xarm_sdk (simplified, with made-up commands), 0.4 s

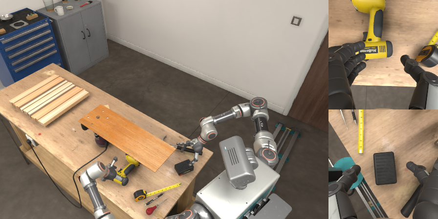R 461 -112 144, 19 54 -82, 96 -27 5, 90, tips 0 -55 145, 23 100 131, 0 53 146, -23 102 130. L 634 288 129, 12 -51 -85, -98 -22 -1, 68, tips 0 44 145, 23 -42 146, 0 -42 146, -23 -43 146. Base. Camera -194 641 1501, 55 -47 -69, -64 -77 2
right.set_servo_cartesian([460.7, -111.6, 143.6, 176.8, -35.1, 75.9])
right.set_gripper_position(605)
right.move_thumb(0.0, -54.5, 144.8)
right.move_index(23.0, 100.2, 131.3)
right.move_middle(0.0, 52.9, 146.4)
right.move_ring(-23.0, 101.7, 129.7)
left.set_servo_cartesian([634.1, 288.0, 128.8, -179.7, -31.8, -77.8])
left.set_gripper_position(460)
left.move_thumb(0.0, 43.6, 144.7)
left.move_index(23.0, -41.9, 146.0)
left.move_middle(0.0, -42.3, 146.2)
left.move_ring(-23.0, -42.6, 146.3)
base.move(0.0, 0.0, 0.0)

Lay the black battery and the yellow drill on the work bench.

right.set_servo_cartesian([453.5, -127.9, 169.0, 177.1, -35.0, 75.9])
right.set_gripper_position(602)
right.move_thumb(0.0, -54.8, 144.6)
right.move_index(23.0, 103.2, 128.5)
right.move_middle(0.0, 53.4, 146.5)
right.move_ring(-23.0, 102.5, 128.9)
left.set_servo_cartesian([612.7, 325.5, 151.5, -180.0, -31.8, -77.7])
left.set_gripper_position(464)
left.move_thumb(0.0, 44.4, 144.7)
left.move_index(23.0, -42.6, 146.0)
left.move_middle(0.0, -42.4, 146.0)
left.move_ring(-23.0, -43.0, 146.3)
base.move(0.0, 0.1, 0.0)
